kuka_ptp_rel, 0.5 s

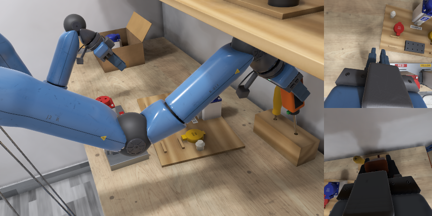R joints 5 47 80 5 -81 -5, 804 -266 226, 71 1 -70, 2 -100 0, 46. L joints 17 6 141 16 -111 -14, 482 279 158, 61 -8 -79, -14 -99 0, 15. Torso joints 681. Base. Camera 261 -756 614, 29 79 -54, 92 -38 -7

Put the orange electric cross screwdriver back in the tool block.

R: PTP_REL {A1 -0.60, A2 10.43, A3 -21.02, A4 -1.23, A5 0.71, A6 -0.12}
R: GRIP(30.5)
L: PTP_REL {A1 -0.16, A2 0.11, A3 -0.20, A4 -0.14, A5 0.04, A6 0.05}
